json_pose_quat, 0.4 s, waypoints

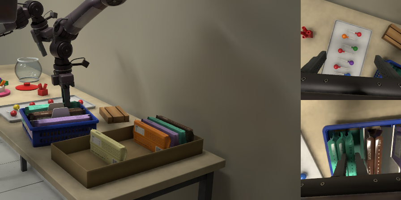R 346 -68 99, 7 -3 -100, -38 -93 0, 18. L 450 162 241, 37 -6 -93, -2 -100 6, 110. Base. Camera -587 -1284 564, 73 62 -28, 66 -75 4
{"right": {"position": [0.346, -0.068, 0.099], "rotation": [0.006, 0.980, -0.193, 0.039], "gripper": 0.018}, "left": {"position": [0.450, 0.162, 0.241], "rotation": [0.033, 0.981, -0.001, 0.189], "gripper": 0.110}, "base": [0.000, 0.000, 0.000]}

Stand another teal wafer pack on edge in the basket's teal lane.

{"right": {"rotation": [0.006, 0.980, -0.194, 0.038], "gripper": 0.033}, "left": {"rotation": [0.032, 0.981, -0.002, 0.189]}}
